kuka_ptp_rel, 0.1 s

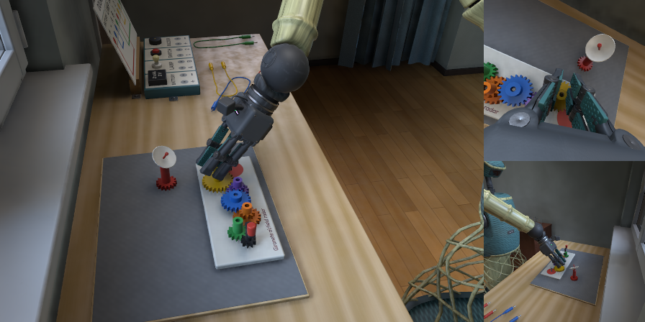R joints 135 30 37 125 60 37 90, 726 -87 71, 58 18 -79, 30 -96 0, 17. Torso joints 499. Camera 701 621 619, -4 -79 -61, -100 4 0

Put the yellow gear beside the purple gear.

PTP_REL {A1 -0.03, A2 0.10, A3 0.03, A4 0.00, A5 0.02, A6 -0.09, A7 0.05}
GRIP(27.0)
